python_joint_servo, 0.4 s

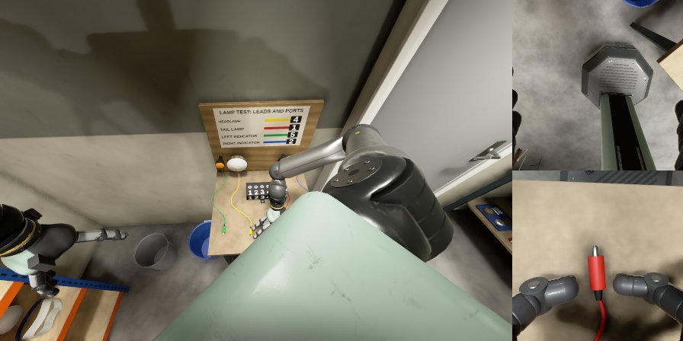R joints 34 66 -81 104 -61 -8 63, 238 -305 838, -32 25 -92, 56 83 3, 25, tips 0 -23 129, 23 103 129, 0 19 130, -23 103 129. L joints 119 39 -114 121 -74 16 -100, 451 179 1184, 0 0 -100, 0 -100 0, 126, tips 0 76 145, 23 -74 147, 0 -74 147, -23 -74 147. Torso joints 914. Base. Head -43 52. Camera 109 -53 1634, 45 -43 -79, -69 -73 0
right.servo_j([0.591, 1.147, -1.409, 1.820, -1.057, -0.137, 1.095])
right.gripper.move(0.025)
right.move_thumb(0.000, -0.023, 0.129)
right.move_index(0.023, 0.103, 0.129)
right.move_middle(0.000, 0.019, 0.130)
right.move_ring(-0.023, 0.103, 0.129)
left.servo_j([2.075, 0.682, -1.989, 2.120, -1.295, 0.283, -1.746])
left.gripper.move(0.126)
left.move_thumb(0.000, 0.076, 0.145)
left.move_index(0.023, -0.074, 0.147)
left.move_middle(0.000, -0.074, 0.147)
left.move_ring(-0.023, -0.074, 0.147)
torso.move(0.914)
base.move(0.000, 0.000, 0.000)
head.move(-0.758, 0.902)

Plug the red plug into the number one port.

right.servo_j([0.564, 1.113, -1.421, 1.767, -1.020, -0.148, 1.065])
right.gripper.move(0.026)
right.move_thumb(0.000, -0.022, 0.129)
right.move_index(0.023, 0.102, 0.130)
right.move_middle(0.000, 0.020, 0.131)
right.move_ring(-0.023, 0.102, 0.130)
left.servo_j([2.075, 0.681, -1.989, 2.118, -1.295, 0.283, -1.746])
